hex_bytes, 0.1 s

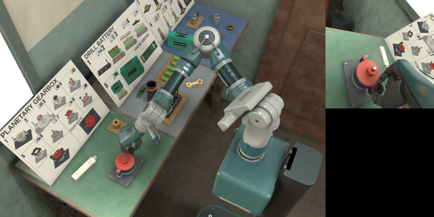R -144 1177 653, -1 100 0, -97 -1 -26, 10, tips 14 29 124, 16 63 125, 6 43 71, -10 40 63, -21 39 57. Base. Camera 1265, -1 81 59, 100 2 0

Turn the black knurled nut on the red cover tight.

7FF8018087FF800A5EFFF7FF8137F3800800800800800800800800800800800800800800800
